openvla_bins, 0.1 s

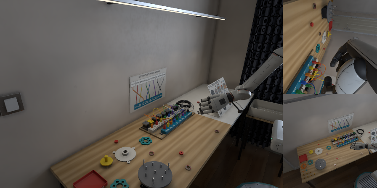R 407 118 1192, -63 30 72, -69 22 -69, 18, tips 24 39 155, 24 95 157, 8 61 105, -14 57 94, -30 55 85. Base. Camera 717, 1 -94 -35

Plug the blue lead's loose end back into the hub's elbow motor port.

done
